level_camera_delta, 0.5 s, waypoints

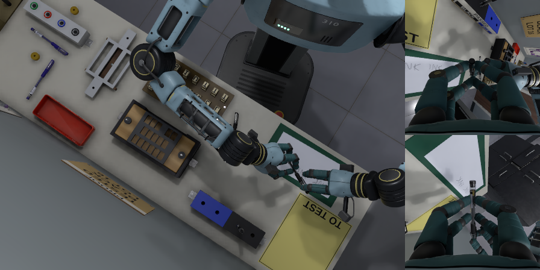R 236 1062 40, 73 67 -15, 61 -53 59, 3, tips 18 -9 130, 19 10 130, -19 10 130, -19 -9 130. L 274 1019 -9, -67 74 5, -72 -67 16, 3, tips 18 9 131, 19 -11 130, -19 -4 130, -19 6 130. Base. Camera 1186, -1 99 11, 100 1 0

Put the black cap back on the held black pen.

R500500500500500500497t501513495i500477487m500476486r500522487 L501500499500500500510t500506500i500494500m500492501r500507501 B500500500
